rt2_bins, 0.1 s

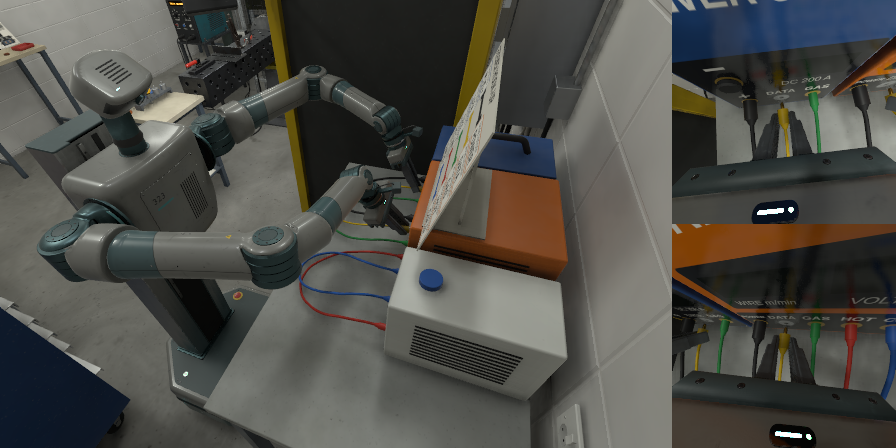R 673 270 60, 48 30 -83, 0 -94 -35, 18. L 672 480 59, 47 -6 -88, 0 -100 7, 18. Base. Camera 780 -475 820, -29 65 -71, 93 35 -6

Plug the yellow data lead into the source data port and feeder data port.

0 129 128 128 128 128 128 255 129 128 128 128 128 128 255 128 128 128
